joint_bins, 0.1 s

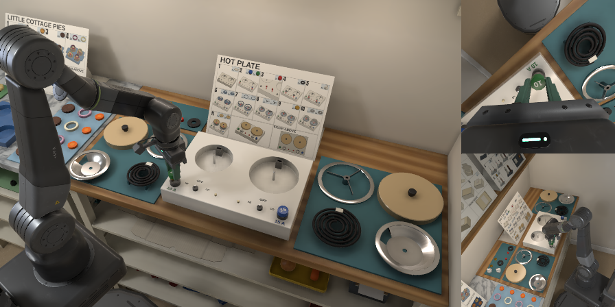R joints 3 24 106 0 51 -166, 430 -86 124, 0 0 -100, 29 96 0, 29. Torso joints 480. Base. Camera -101 -733 1019, 55 44 -71, 62 -79 -1

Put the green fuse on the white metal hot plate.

128 130 129 128 125 128 46 128 128 128 128
